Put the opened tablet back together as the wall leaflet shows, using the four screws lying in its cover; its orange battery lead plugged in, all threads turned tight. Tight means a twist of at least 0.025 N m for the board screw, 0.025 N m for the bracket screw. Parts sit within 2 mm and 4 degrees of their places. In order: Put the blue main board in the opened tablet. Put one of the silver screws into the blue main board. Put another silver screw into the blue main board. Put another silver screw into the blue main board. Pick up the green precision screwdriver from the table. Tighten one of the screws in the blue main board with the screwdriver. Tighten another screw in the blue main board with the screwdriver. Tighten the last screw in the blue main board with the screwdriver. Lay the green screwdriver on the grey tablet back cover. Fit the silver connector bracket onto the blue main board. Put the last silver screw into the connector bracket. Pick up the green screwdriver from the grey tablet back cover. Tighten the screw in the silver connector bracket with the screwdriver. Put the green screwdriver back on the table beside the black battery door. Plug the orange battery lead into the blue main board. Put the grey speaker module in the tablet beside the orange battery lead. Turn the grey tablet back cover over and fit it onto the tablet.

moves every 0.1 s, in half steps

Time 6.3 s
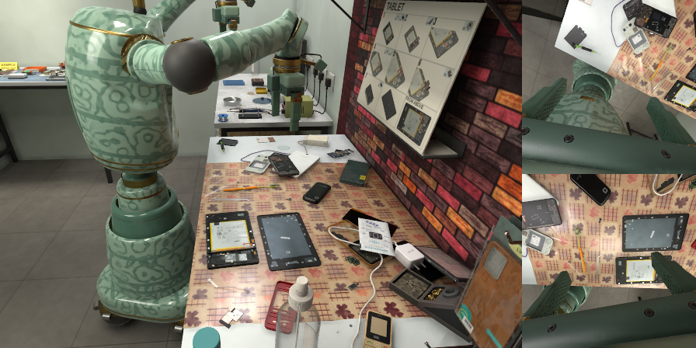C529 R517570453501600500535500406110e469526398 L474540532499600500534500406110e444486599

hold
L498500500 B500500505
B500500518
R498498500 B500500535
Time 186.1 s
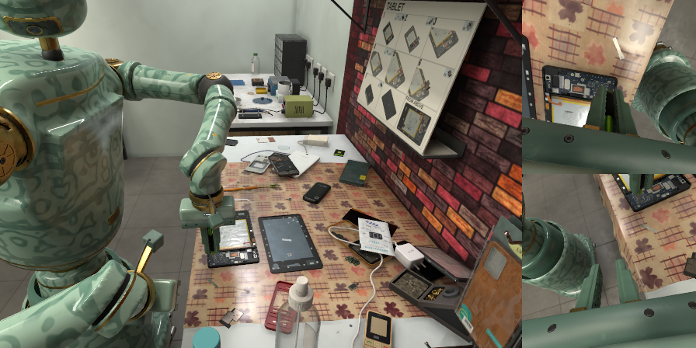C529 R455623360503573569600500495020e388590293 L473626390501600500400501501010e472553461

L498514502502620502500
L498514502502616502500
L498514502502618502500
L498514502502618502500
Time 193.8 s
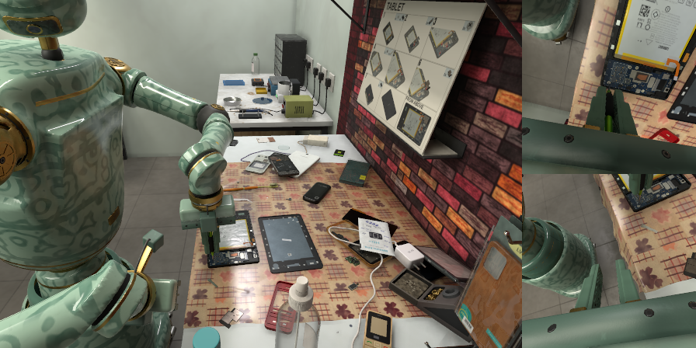C529 R455623360503573569600500495020e388590293 L473626390501600500600499508010e469575463

hold
hold
hold
L498504502
L498496502500494502500
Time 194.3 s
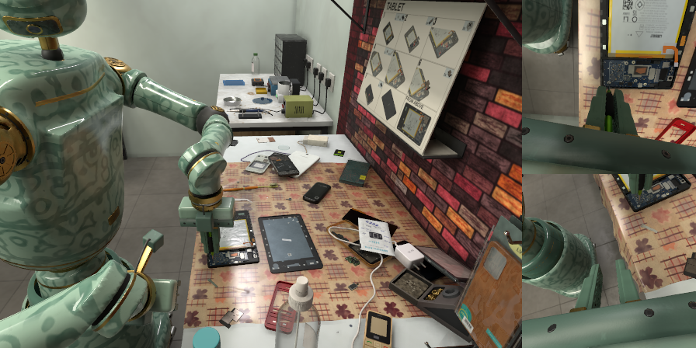C529 R455623360503573569600500495020e388590293 L473626390501600500600499496010e469576463

L498494502500456502500
L498494502498414500500
L500496500498392500500
L500498500498388500500
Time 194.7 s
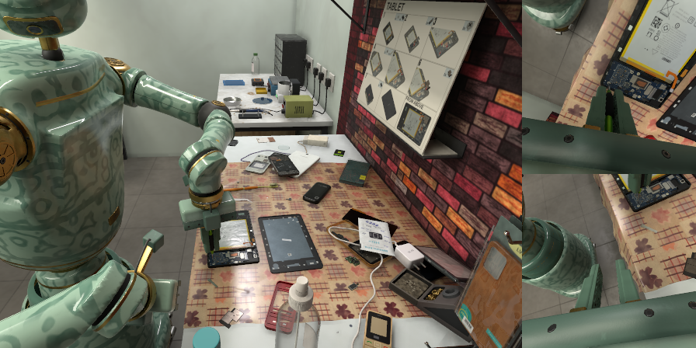C529 R455623360503573569600500495020e388590293 L473625390500600500589500545010e470572463

L500500500500388500500
L500500500500388498500
L500498500500388498500
L500498500498388498500
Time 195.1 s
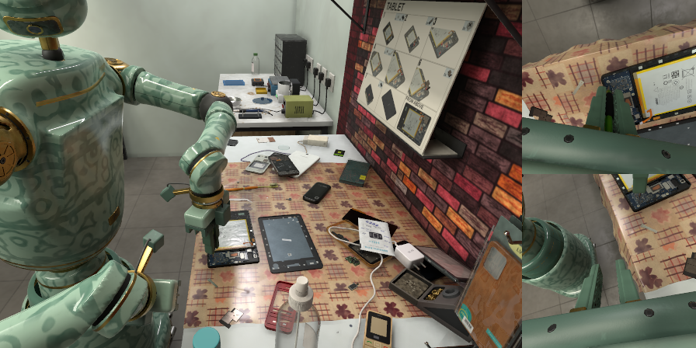C529 R455623360503573569600500495020e388590293 L473625390500600500527500596010e471565463

L500498500498388500500
L500498500498388500500
L500498500498386500500
L498500500498388500500
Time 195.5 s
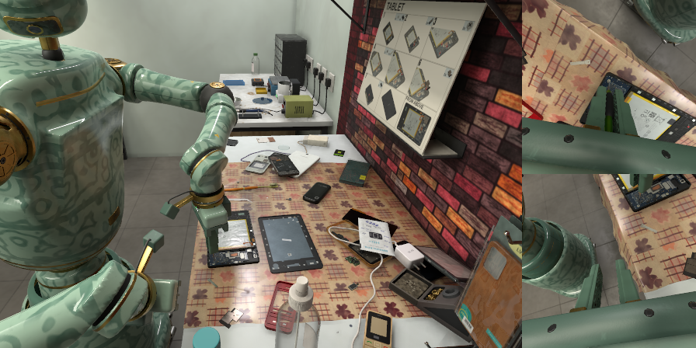C529 R455623360503573569600500495020e388590293 L473625390500600500449500586010e472559462

L498500502500388500500
L500498500500390500500
L500498500498390498500
L498498500498388498500
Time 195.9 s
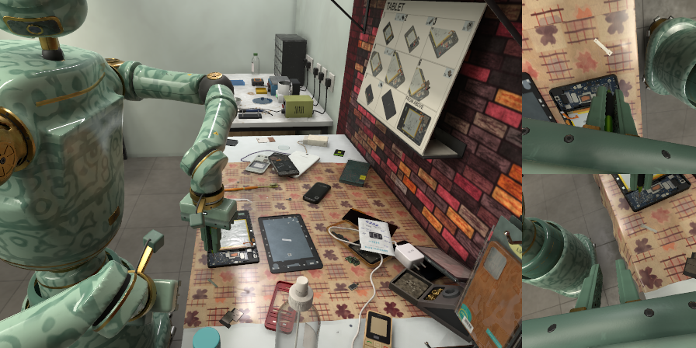C529 R455623360503573569600500495020e388590293 L473625390500600500402500521010e472553461

L498498500498388500500
L500498500498388500500
L500500500498388500500
L500500500498390500500
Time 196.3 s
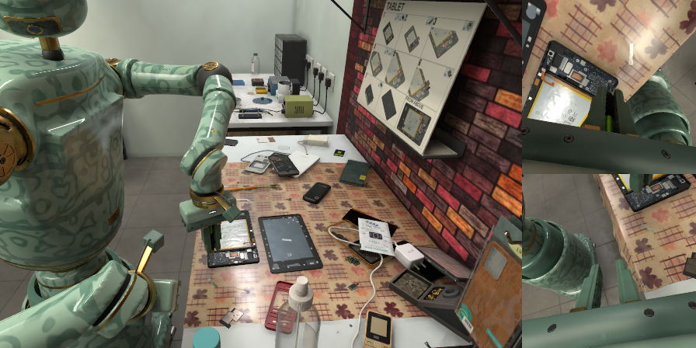C529 R455623360503573569600500495020e388590293 L473625390500600500418500443010e471546459

L498498500498388500500
L498498500500396500500
L500498500500432500500
L500498500
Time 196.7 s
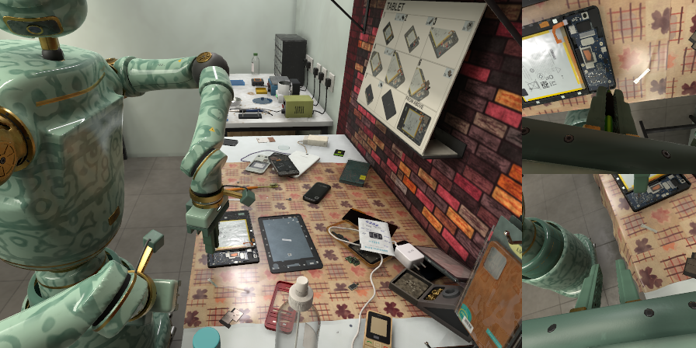C529 R455623360503573569600500495020e388590293 L473625390500600500473500404010e470540456

hold
hold
L498502500
L500508498500500500500
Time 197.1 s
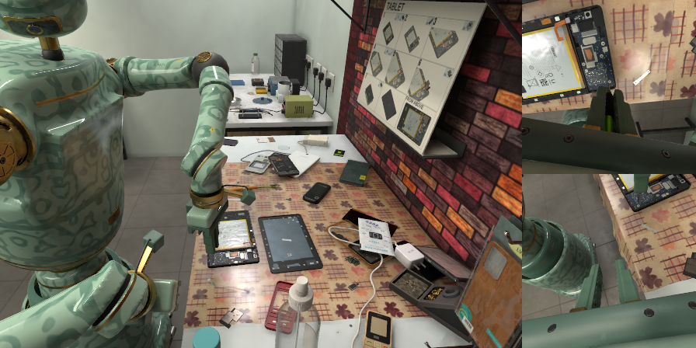C529 R455623360503573569600500495020e388590293 L473626390500600500474500403010e470540456

L500512500
L500514500500508500500
L498514502500546500500
L498514502500588500500
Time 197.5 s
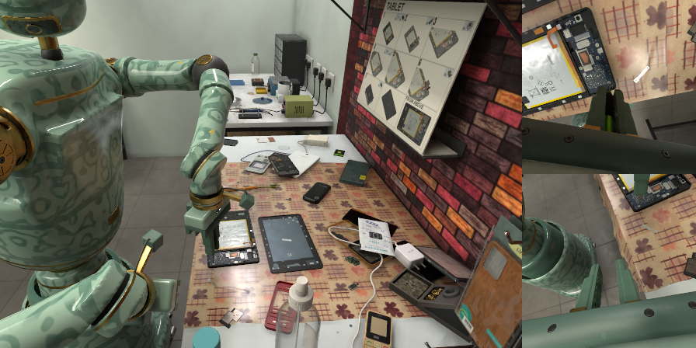C529 R455623360503573569600500495020e388590293 L473626390501600500454500411010e470542457

L500514502502612502500
L500514502502614502500
L500514502502616502500
L498514502502616502500
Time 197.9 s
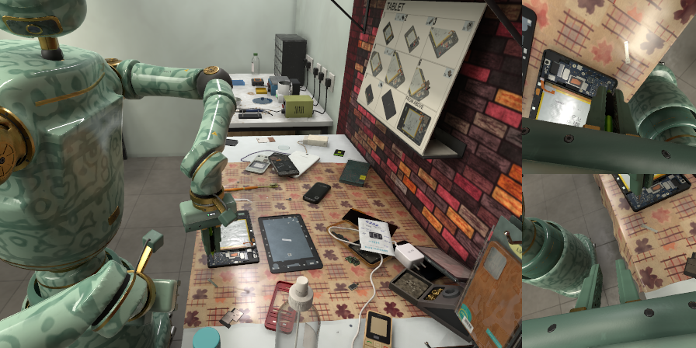C529 R455623360503573569600500495020e388590293 L473626390500600500404500473010e472549460

L498514502502618500500
L498514502502618500500
L500514502502616502500
L500514502502616502500
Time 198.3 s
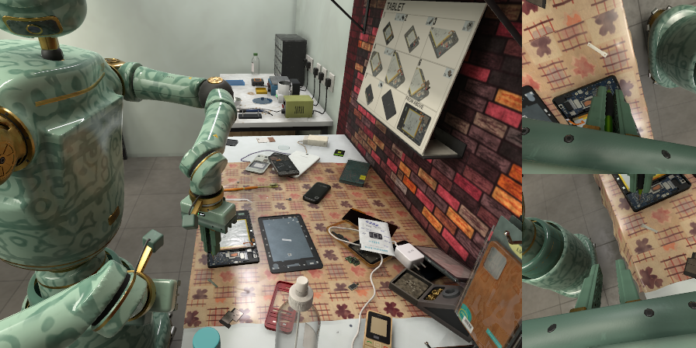C529 R455623360503573569600500495020e388590293 L473626390500600500416500554010e472556461

L501514504502616502500
L501514504502618500500
L500514502502618500500
L500514502502616500500
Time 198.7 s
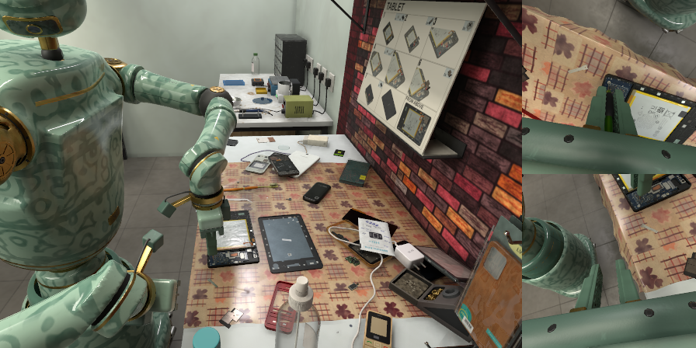C529 R455623360503573569600500495020e388590293 L473626390500600500484500599010e472563462

L500514502502614502500
L501514504502616502500
L499514504502618502500
L498516502502616502500
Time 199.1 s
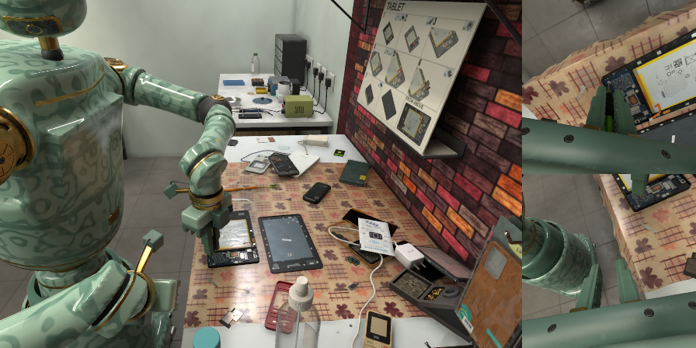C529 R455623360503573569600500495020e388590293 L473626390500600500562500578010e471568463

L498516502502618502500
L498516502502616502500
L499516504502616502500
L501516504502610502500
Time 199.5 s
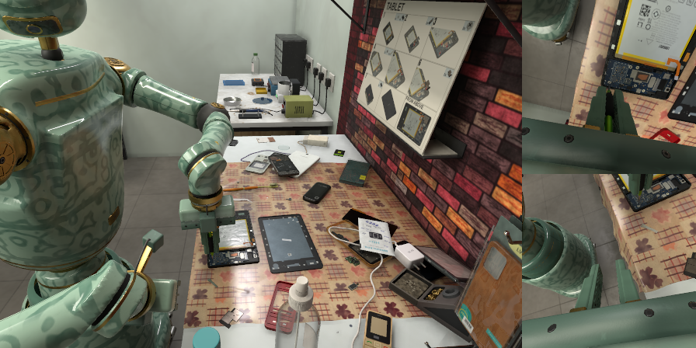C529 R455623360503573569600500495020e388590293 L473626390501600500600499507010e469574462

L501516504502570502500
hold
L498516502500506502500
hold
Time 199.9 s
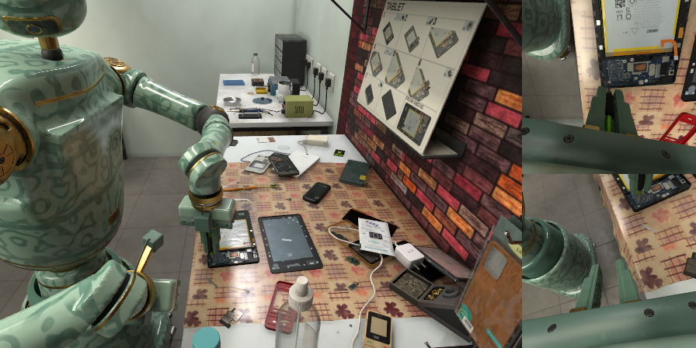C529 R455623360503573569600500495020e388590293 L473626390501600499599499486010e469576462

hold
L498504502
L498494502502492502500
L500492502500454500500
L500494500498412500500
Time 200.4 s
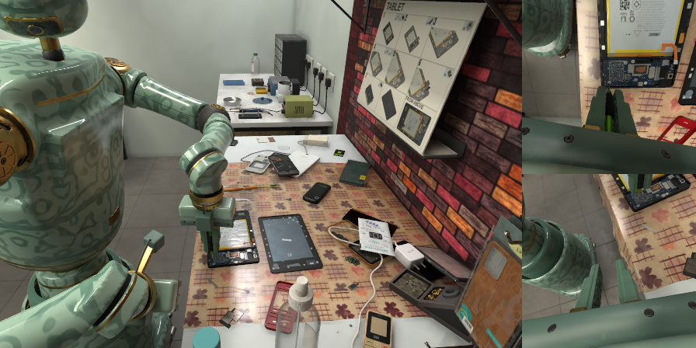C529 R455623360503573569600500495020e388590293 L473625390500600500600500499010e469574462

L500498502498392500500
L500498500500386500500
L500498500500386498500
L498498500500384498500
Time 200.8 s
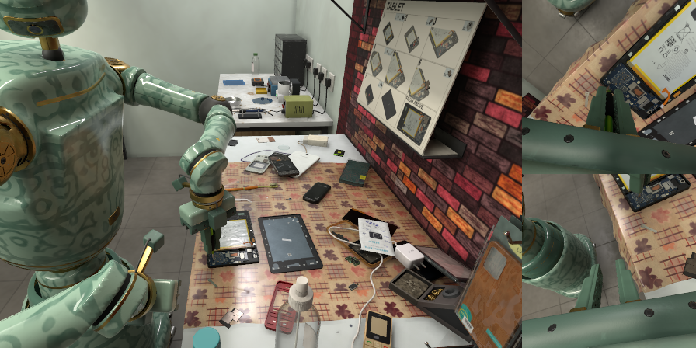C529 R455623360503573569600500495020e388590293 L473625390500600500570500572010e471568463

L500500500498386498500
L500500500498386500500
L500498500498386500500
L498498500498386500500
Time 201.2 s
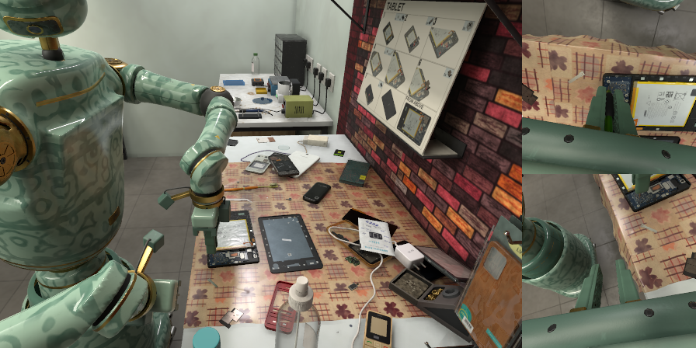C529 R455623360503573569600500495020e388590293 L473625390500600500493500600010e472562462

L498498500500386500500
L500498500500386500500
L500498500498386498500
L500500500498386498500
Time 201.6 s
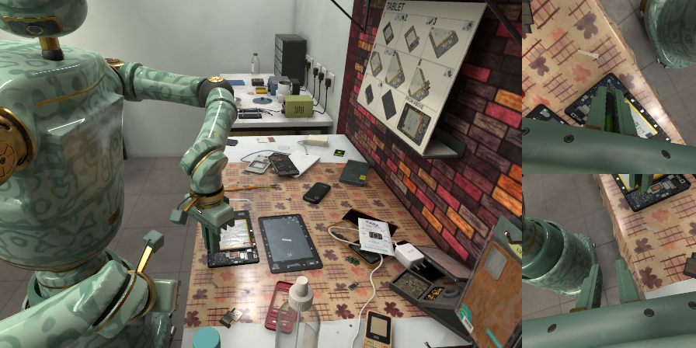C529 R455623360503573569600500495020e388590293 L473625390500600500422500562010e472555461

L498500500498386500500
L500498500498384500500
L500498500500386500500
L498498500500386500500e494460487
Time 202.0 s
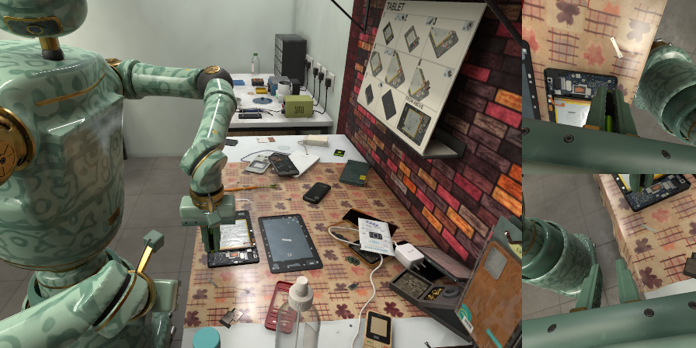C529 R455623360503573569600500495020e388590293 L473625390500600500401500484010e472548460

L498498500498386500500
L500498500498386500500
L500500502498386500500
L500498500498384498500
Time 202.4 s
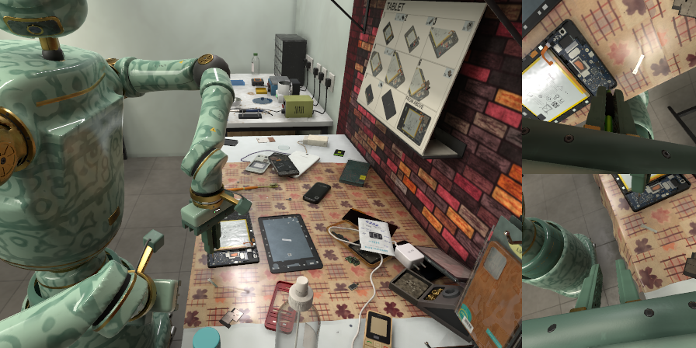C529 R455623360503573569600500495020e388590293 L473625390500600500445500416010e470541457

L498498500498384498500
L498498500498394500500e492478489
L500498500500432500500
L500500500500474500500
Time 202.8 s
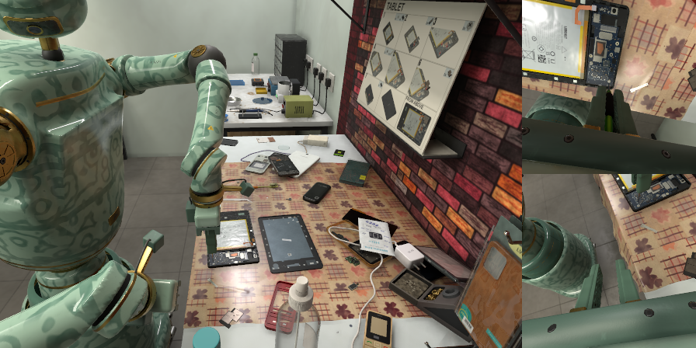C529 R455623360503573569600500495020e388590293 L473625390500600500513500401010e468536454

L498500500500496500500
hold
hold
L498500500
L498504500
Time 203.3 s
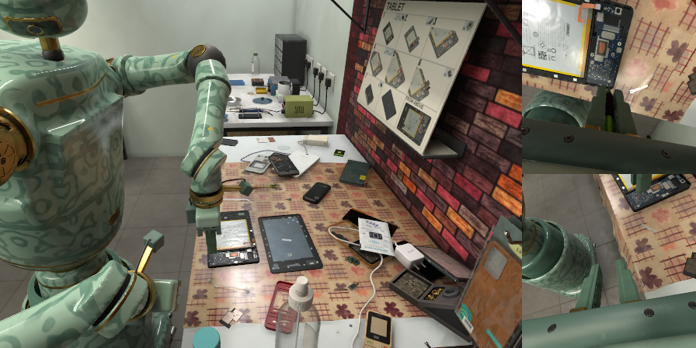C529 R455623360503573569600500495020e388590293 L473626390500600500515500401010e468536454

L500506500
L502506500
L500504502
hold
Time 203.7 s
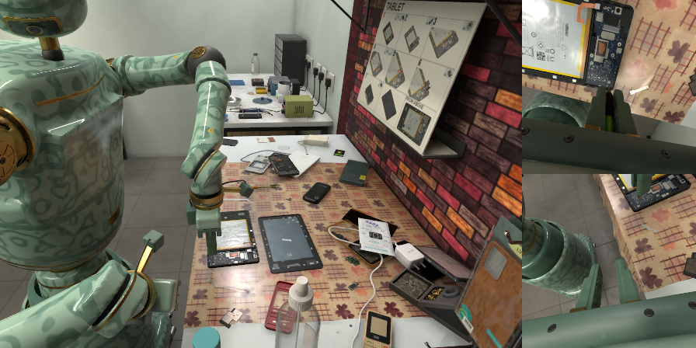C529 R455623360503573569600500495020e388590293 L473626390500600500514500401010e468536454

hold
L498508502e505516503
L498512502500508500500e510530509
L498512502500546500500e512540514
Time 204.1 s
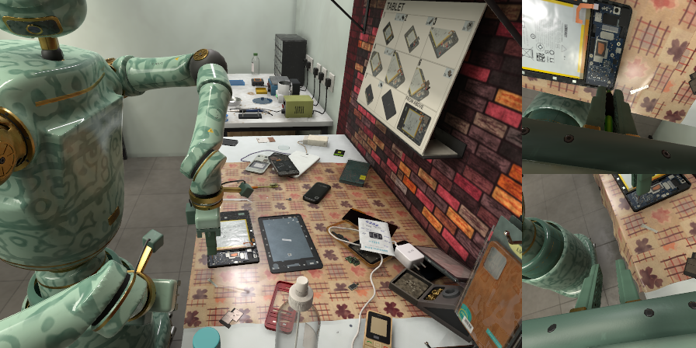C529 R455623360503573569600500495020e388590293 L473626390501600500509500400010e469538455

L498512502502588502500
L498514502502610502500
L498514502502614502500
L498514502502616502500
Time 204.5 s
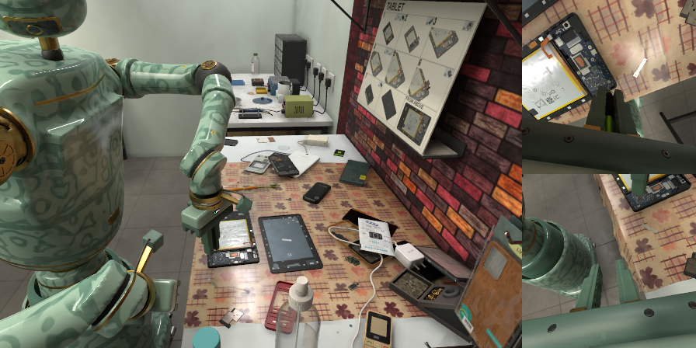C529 R455623360503573569600500495020e388590293 L473626390500600500437500422010e471546459

L500514502502614502500
L500514502502614500500
L501514504502614500500
L501514504502616500500
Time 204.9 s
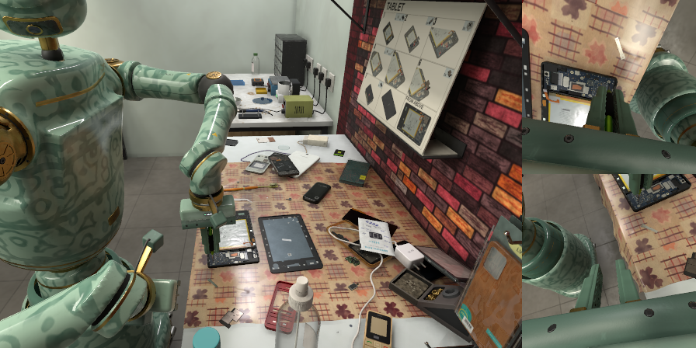C529 R455623360503573569600500495020e388590293 L473626390500600500400500493010e472553461

L500514502502614502500
L498514502502616502500
L498514502502616500500
L498514502502616500500
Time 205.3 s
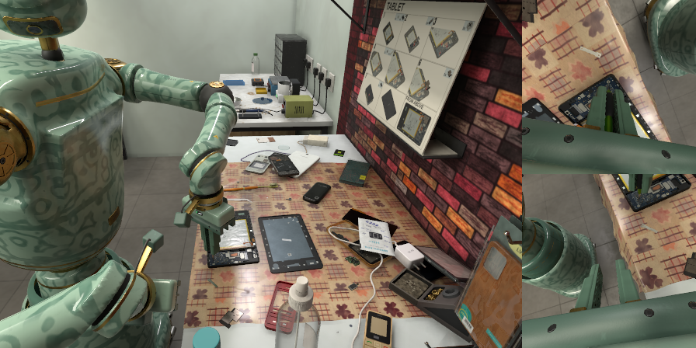C529 R455623360503573569600500495020e388590293 L473626390501600500427501569010e472560462

L498514502502614502500
L498514502502614502500
L498514502502614502500
L498514502502616502500
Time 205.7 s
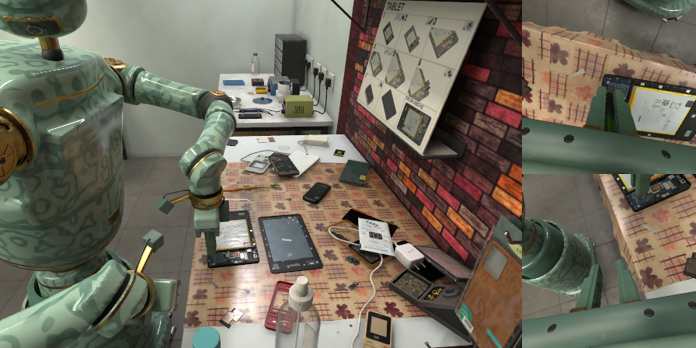C529 R455623360503573569600500495020e388590293 L473626390501600500501500600010e471565463

L498514502502616502500
L498514502502614502500
L498514502502616502500
L498514502502616502500
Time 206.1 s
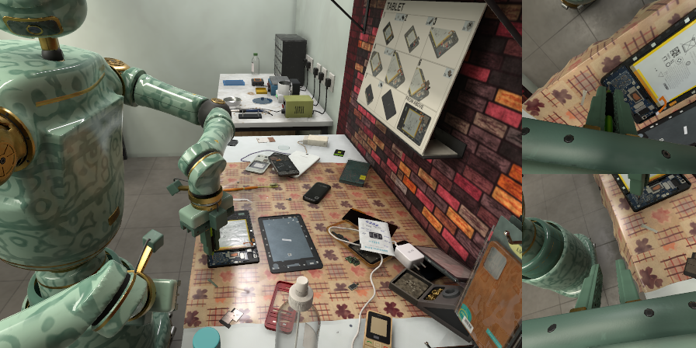C529 R455623360503573569600500495020e388590293 L473626390501600500574499568010e470571463

L498514502502614502500
L498514502503616504500
L498514502503608504500
L498514502502570502500
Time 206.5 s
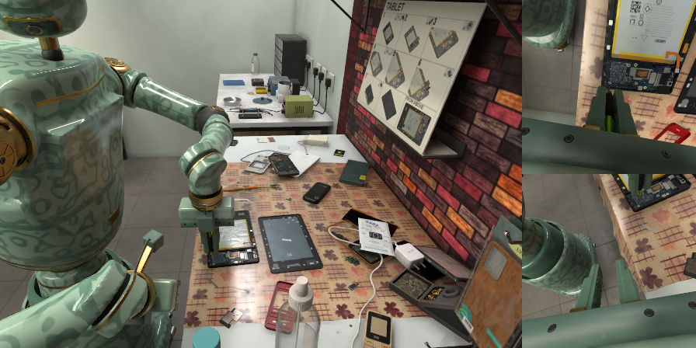C529 R455623360503573569600500495020e388590293 L473626390501600500600499497010e469576462

hold
L498514502500506502500
hold
hold
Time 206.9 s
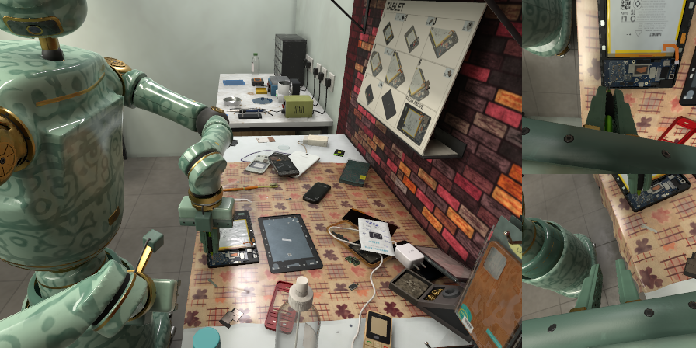C529 R455623360503573569600500495020e388590293 L473626390501600500600499492010e468577463

L498504502
L498496502500492502500
L500494502500454500500
L500494500500412498500
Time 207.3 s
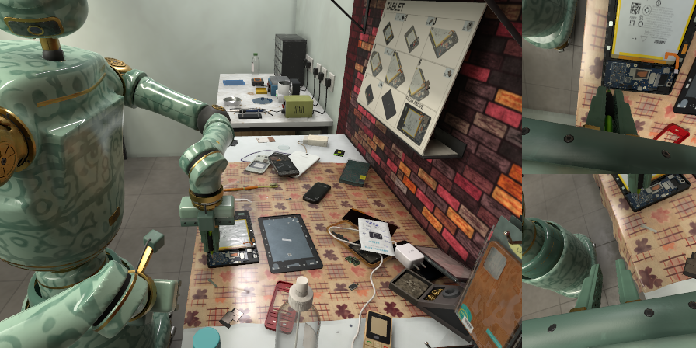C529 R455623360503573569600500495020e388590292 L473625390500600500599500514010e469575463

L500496500500390498500
L500498500498386500500
L500498500498386500500
L498500500498386500500
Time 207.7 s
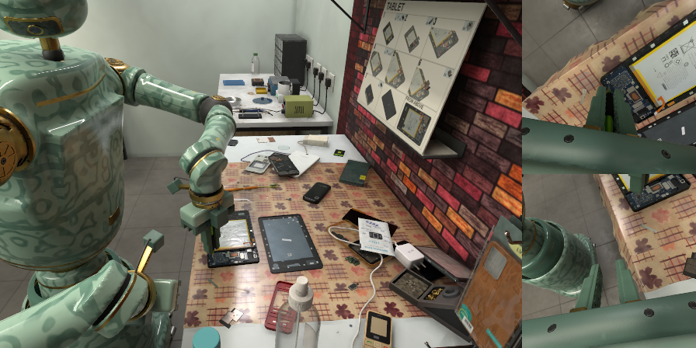C529 R455623360503573569600500495020e388590292 L473625390500600500557500582010e471569463

L498498500498386498500
L500498500500386498500
L500498500500384500500
L500500500498384500500
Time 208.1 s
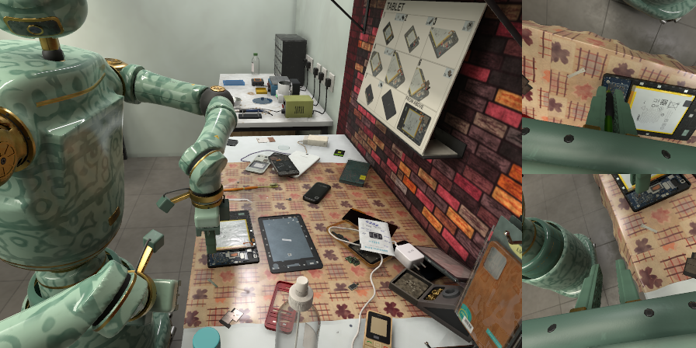C529 R455623360503573569600500495020e388590293 L473625390500600500478500598010e472562462

L500500502498384498500
L500498502498384500500
L498498500498386500500
L500498500500386500500
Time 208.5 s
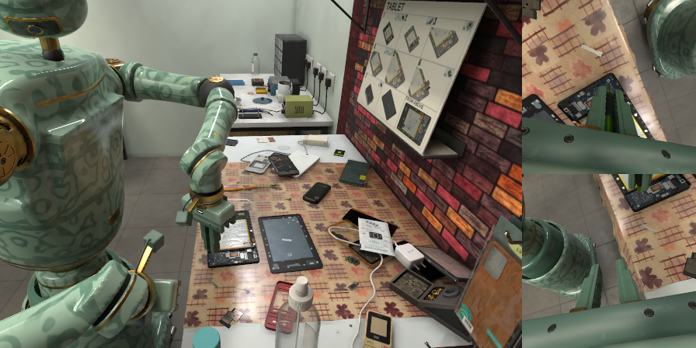C529 R455623360503573569600500495020e388590293 L473625390500600500413500549010e472556462

L500498500500384500500
L498498500498386500500
L498500500498386498500
L498500500498386500500
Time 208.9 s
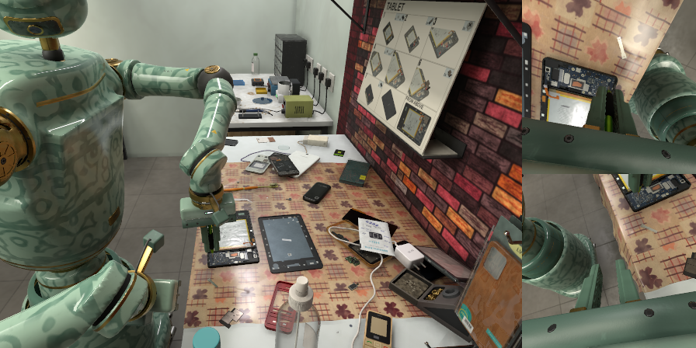C529 R455623360503573569600500495020e388590293 L473625390500600500405500469010e472549460

L500498500498384500500
L500498500498384500500
L498498500500386500500
L498498500500386500500
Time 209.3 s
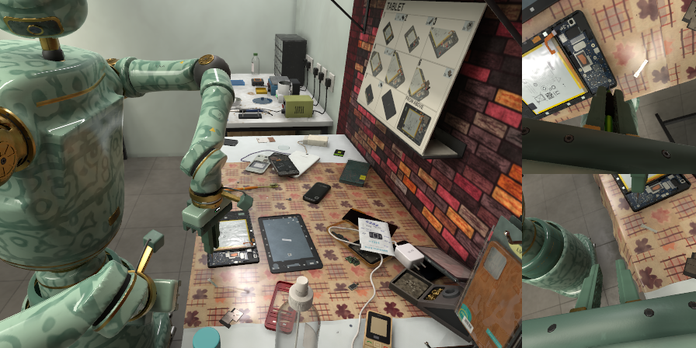C529 R455623360503573569600500495020e388590293 L473625390500600500460500409010e471542457

L500498500498386498500
L500498500498392498500
L498498500498432500500e495486495
hold
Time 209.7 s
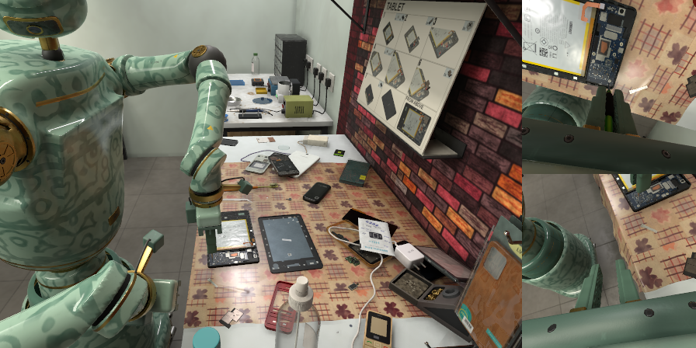C529 R455623360503573569600500495020e388590293 L473625390500600500520500402010e469536455

L500500502500496500500
hold
hold
L500502498
L500508498
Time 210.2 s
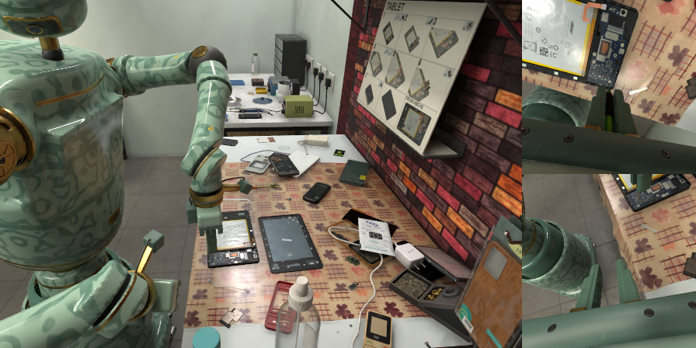C529 R455623360503573569600500495020e388590293 L473626390500600500521500402010e469537455

L500512500
L498514502500508500500
L500514502500546500500
L500514502502590500500
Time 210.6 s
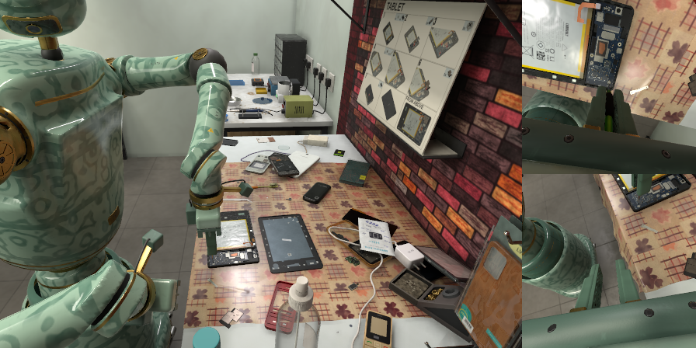C529 R455623360503573569600500495020e388590293 L473626390501600500508499400010e469539455

L500514502502610502500
L500514502502616502500
L500514502502616500500
L500514502502616500500
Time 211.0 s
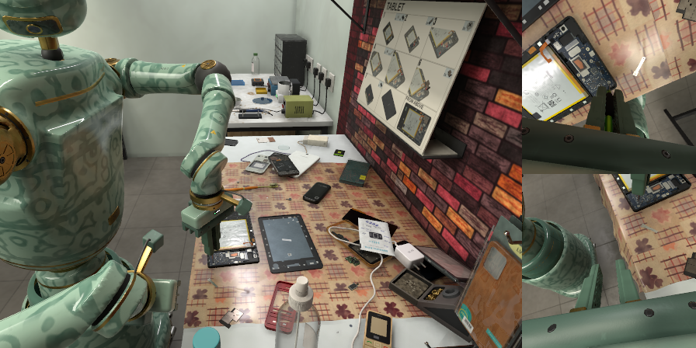C529 R455623360503573569600500495020e388590293 L473626390500600500433500426010e471546459

L501514504502616500500
L500514502502616502500
L500514502502616502500
L500514502502616500500
